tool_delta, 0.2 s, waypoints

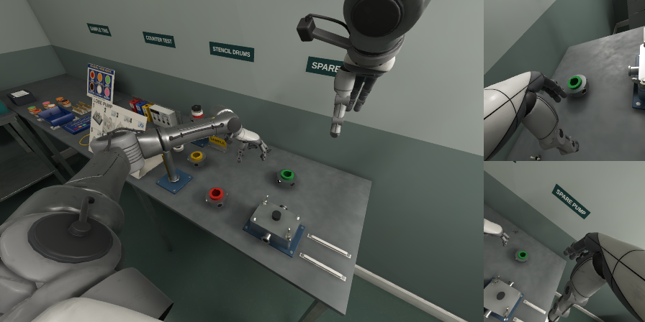R 201 211 380, 0 100 0, 52 0 85, 104, tips 9 -10 133, 25 112 135, 7 113 135, -11 113 131. L 40 567 657, 2 100 -1, -97 1 -25, 83, tips 11 -2 134, 26 -101 136, 7 -100 135, -11 -43 71. Base. Head 31 41. Camera 720, 0 66 75, 100 0 0

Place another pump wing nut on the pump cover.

R500500500500500500500 L491502522499498498499t500500500i500501500m500500500r500500500 B500500500
